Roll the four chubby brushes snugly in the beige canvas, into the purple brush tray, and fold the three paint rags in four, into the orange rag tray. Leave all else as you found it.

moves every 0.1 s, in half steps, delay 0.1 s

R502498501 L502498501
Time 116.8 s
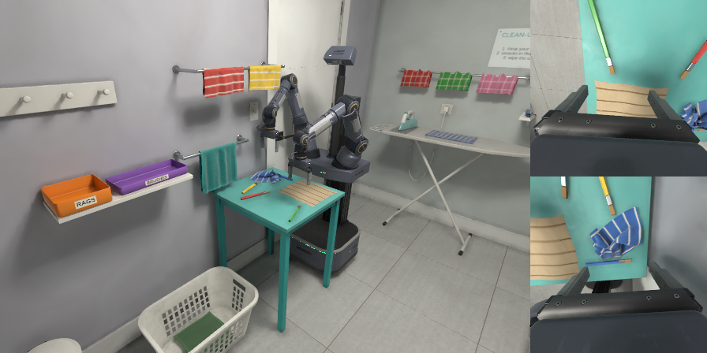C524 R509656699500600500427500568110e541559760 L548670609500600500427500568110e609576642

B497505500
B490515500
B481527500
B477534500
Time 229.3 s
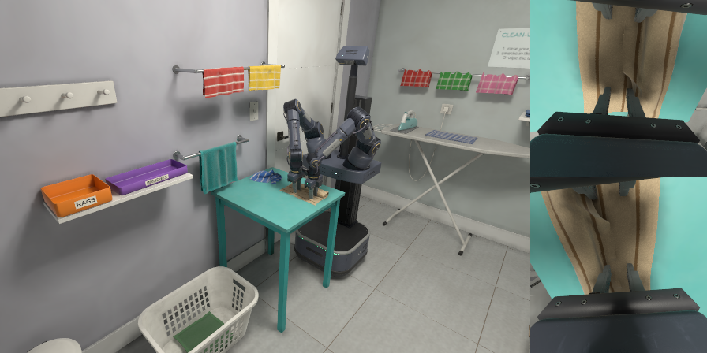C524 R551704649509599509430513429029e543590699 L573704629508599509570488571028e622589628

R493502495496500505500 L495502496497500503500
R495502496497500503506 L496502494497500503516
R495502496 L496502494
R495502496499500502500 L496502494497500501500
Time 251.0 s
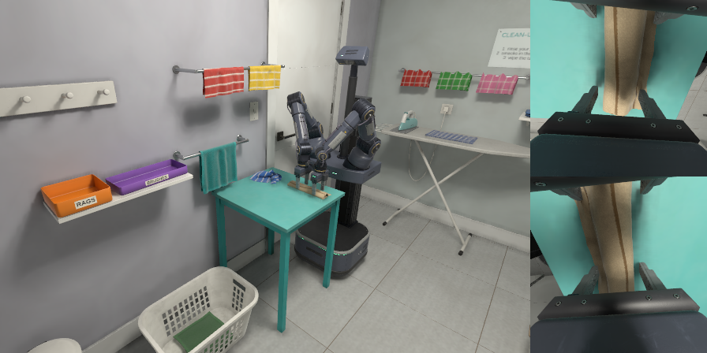C524 R559701657500600500430500428073e549580706 L580701637500600500570500571074e628579634

R501518503 L501516503
hold
hold
R502498501500500500496 L500498500498500499496
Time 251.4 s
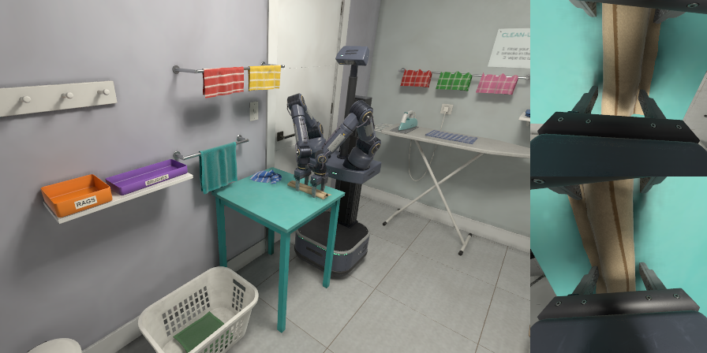C524 R559704658500600500430500428073e548583703 L580704637500600500570500571074e626581633

hold
hold
hold
R501498503500500500496
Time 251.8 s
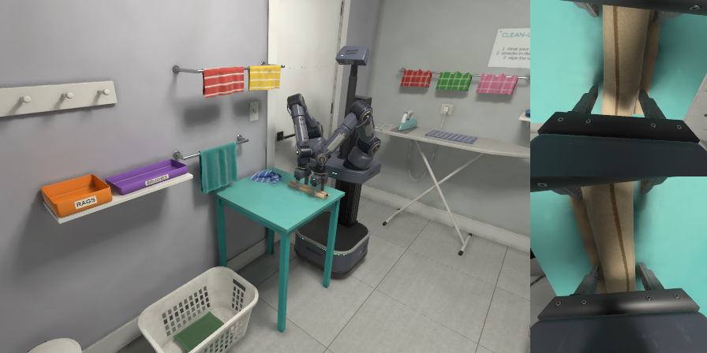C524 R559704657500600500430500428069e548583703 L580704637500600500570500571070e625581634

L501498503500500500496
hold
hold
R500500500500500500496 L501500503499500502496
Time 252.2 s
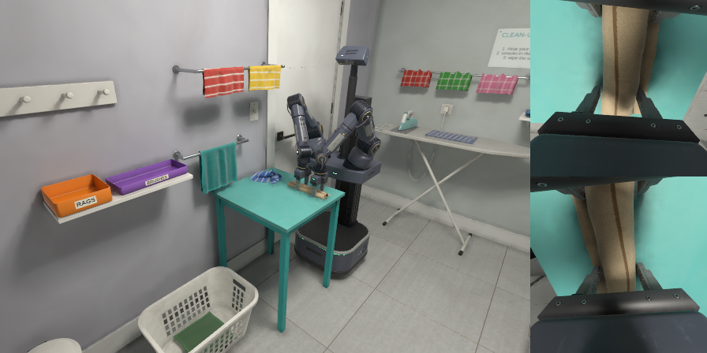C524 R559704658500600500430500428065e548582703 L580704637500600500570500571066e625581634

hold
R501498503500500500496 L502498501500500500496
R501498503 L500498500
R502498501499500502497 L499498502500500500497
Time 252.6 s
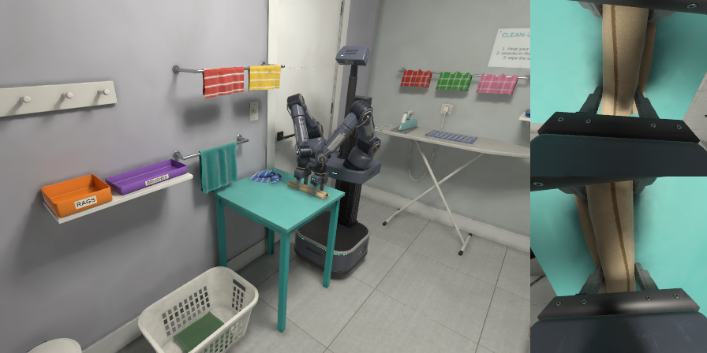C524 R559704658500600500430500428057e548583703 L580704637500600500570500571058e625581634

hold
R501498503500500500500
R499500502500500500496 L502500501500500500496
hold
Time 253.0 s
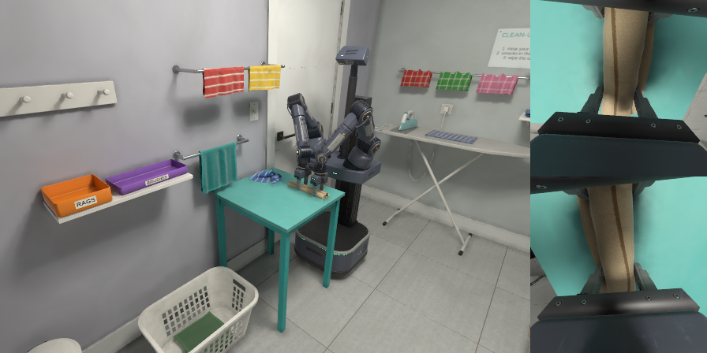C524 R559704658500600500430500428050e549582703 L580704637500600500570500571051e625581634

R502498501500500500497 L502500501500498500496
hold
L499498502500500500500
R501500503500500500496 L499498502500502500496
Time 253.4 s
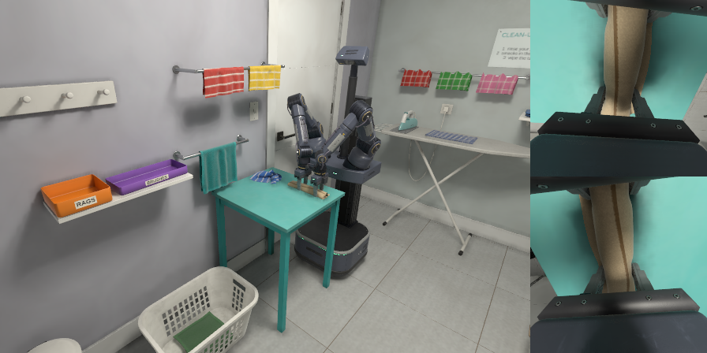C524 R559704658500600500430500428047e549582703 L580704637500600500570500572047e625581634

hold
R499500502500500500496 L502500501500500500496
hold
R502498501498500499496 L502498501500500500496
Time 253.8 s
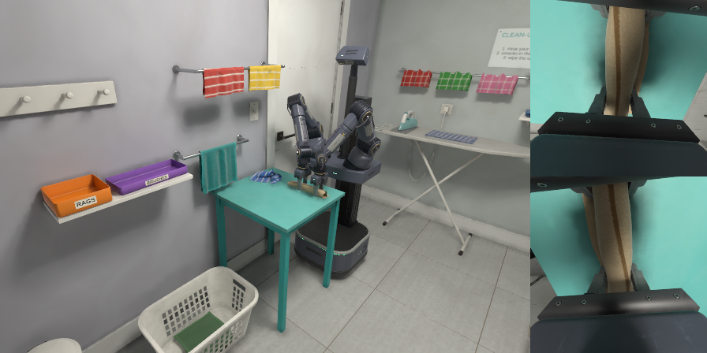C524 R559704658500600500430500428040e549582703 L580704637500600500570500571040e625581634

R502498501
R501498503500500500496 L501498503500500500496
hold
R500500500500500500496 L499500502500500500496
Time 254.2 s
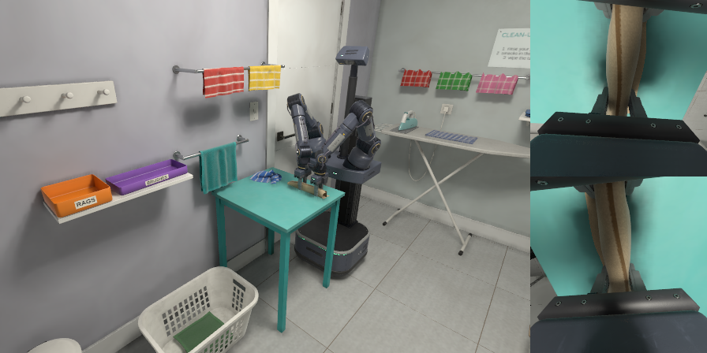C524 R559704658500600500430500428032e548582703 L580704637500600500570500571032e625581634

R500500500
L501500503500500500496
hold
R502500501500500500496
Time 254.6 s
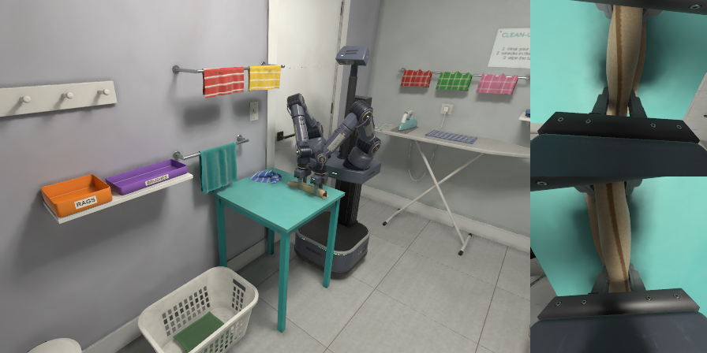C524 R559704658500600500430500428031e548582703 L580704637500600500570500571032e625581634

hold
hold
hold
hold
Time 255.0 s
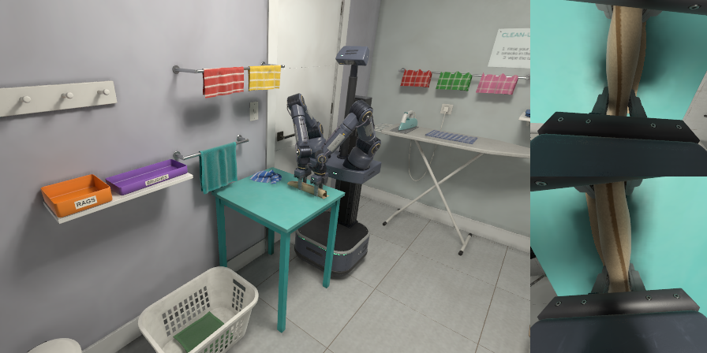C524 R559704658500600500430501428030e548583703 L580704637500600500570500571032e625581634

R500494500 L502496501
R500492500 L502492501
R501490503 L501490503
R501488503 L501488503500500500496
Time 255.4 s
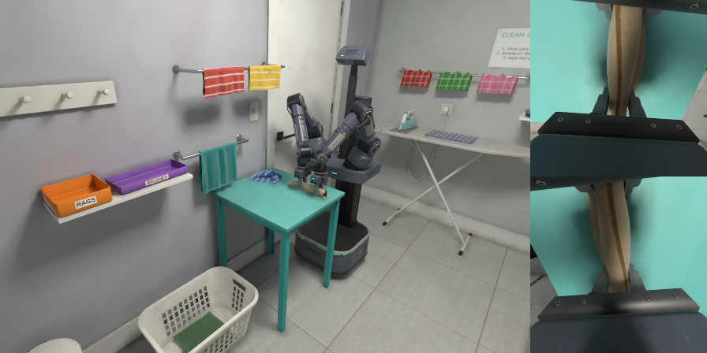C524 R559703658500600500430500428031e548582704 L580703637500600500570500572030e626581634

R500478500 L501480503
R500468500 L502470501
R500462500 L500462500
R501464503 L501464503
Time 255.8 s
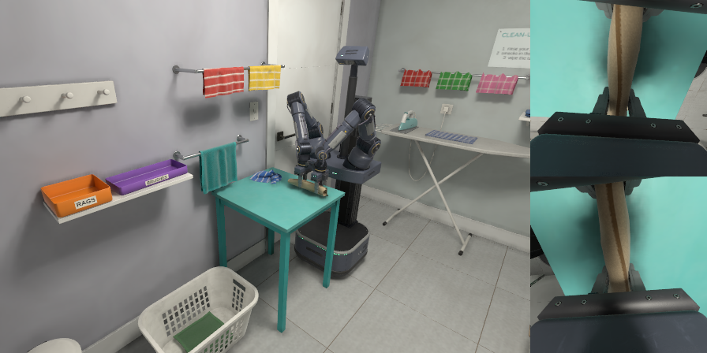C524 R559697658500600500430500428031e548579707 L580697637500600500570500572030e630578635

R500464500 L501464503
R502464501 L501464503
R500462500 L500462500
R500466500 L502466501
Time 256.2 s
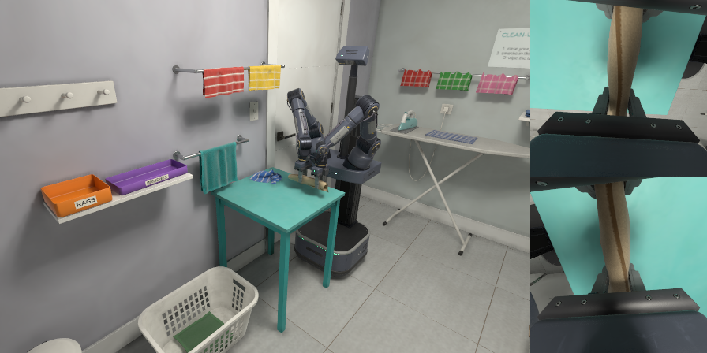C524 R559690658500600500430500428031e549575712 L580690637500600500570500572030e635574637

R501480503 L501480503
R501492503
hold
hold
hold
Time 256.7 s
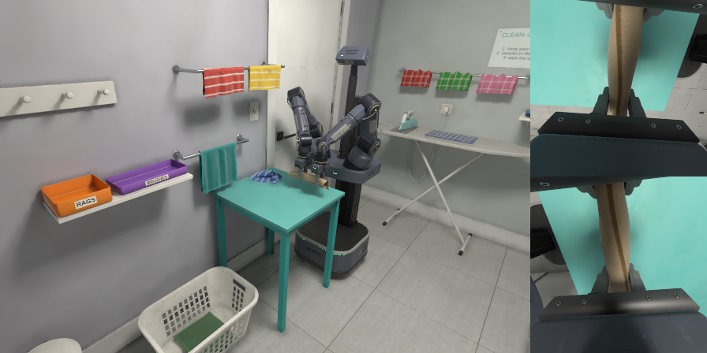C524 R559687658500600500430500428031e549574714 L580687637500600500570500572030e636573637

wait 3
B500501500
B500502500
B500504500
B500505500
L502498501 B500505500
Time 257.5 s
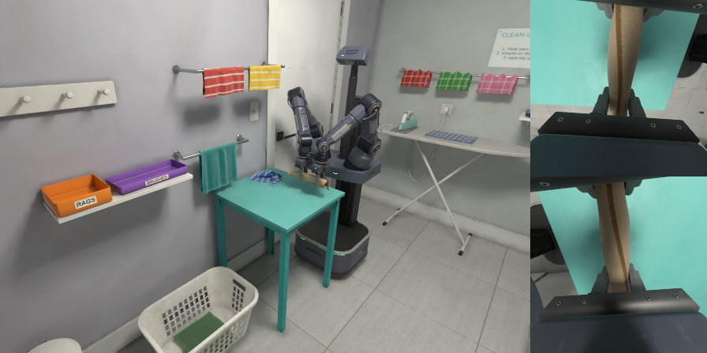C524 R560687657500600500430500428031e550574713 L581687636500600500570500572030e637573637

B500506500
B500507500
B500508500
B500508500
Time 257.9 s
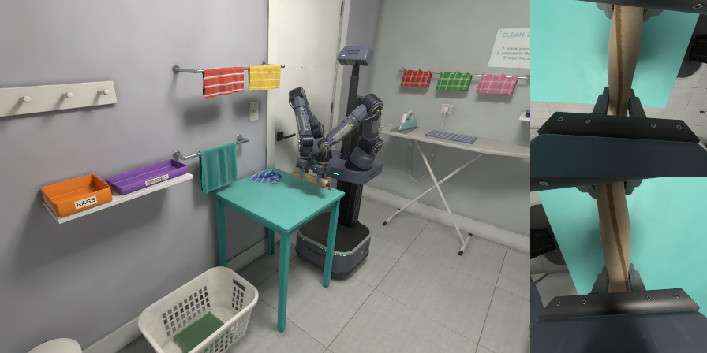C524 R562687655500600500430500428031e552574711 L583687634500600500570500572030e639573634

B500508500
B500509500
B500510500
B500510500
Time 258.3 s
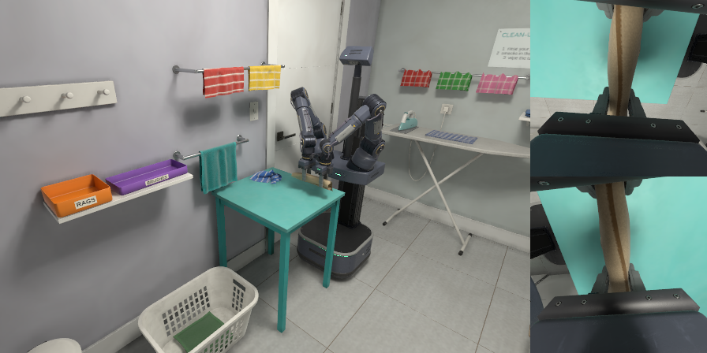C524 R564687653500600500430500428031e554574709 L585687632500600500570500572030e641573633

B500510500
B500511500
B500511500
B500511500
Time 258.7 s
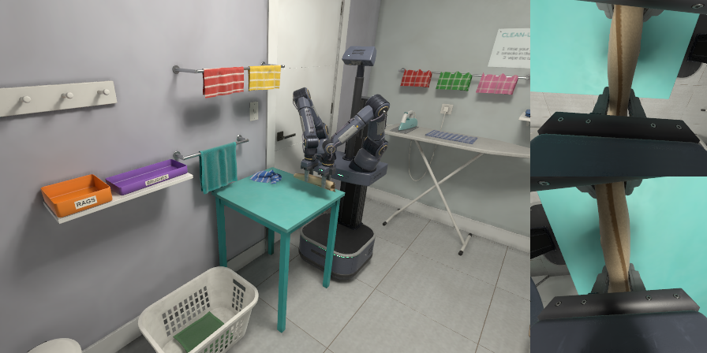C524 R568687650500600500430500428031e558574706 L589687629500600500570500572030e644573629

B500511500
B500511500
B500511500
B500510500
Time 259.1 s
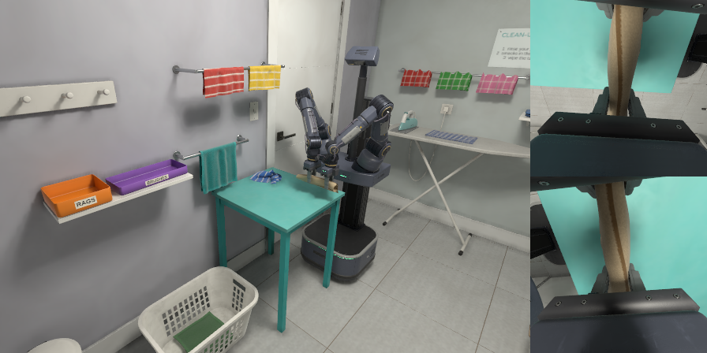C524 R572687646500600500430500428031e562574702 L593687625500600500570500572030e649573626

B500510500
B500510500
B500509500
B500508500
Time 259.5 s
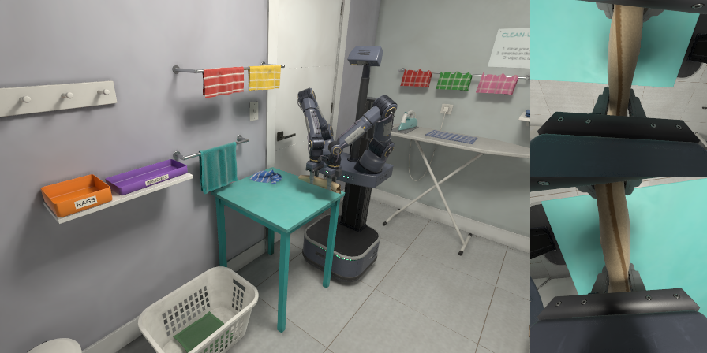C524 R574687644500600500430500428031e564574700 L595687623500600500570500572030e651573623

B500507500
B500507500
B500507500
B500506500
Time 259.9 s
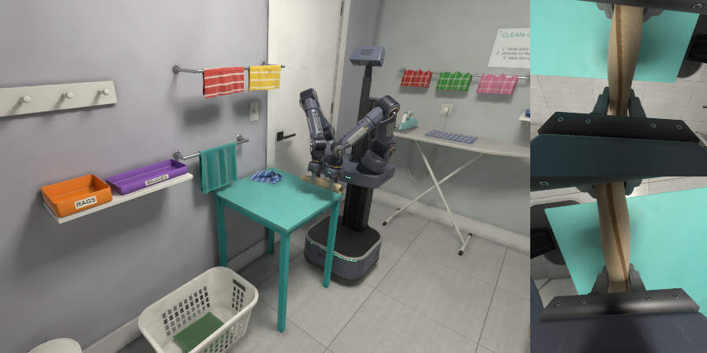C524 R577687641500600500430500428031e567574697 L598687620500600500570500572030e654573621

B500504500
B500503500
B500503500
hold
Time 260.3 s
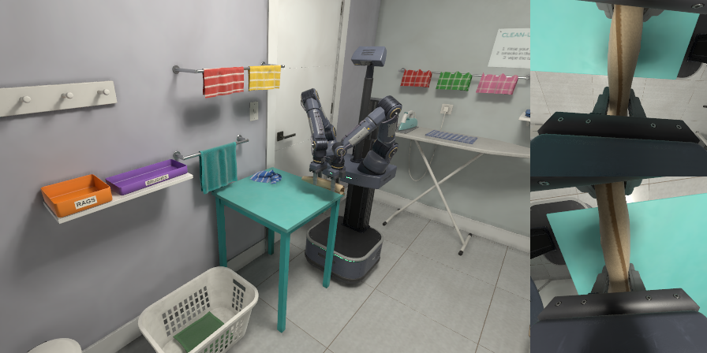C524 R578687640500600500430500428031e568574696 L599687619500600500570500572030e655573620

hold
hold
hold
hold
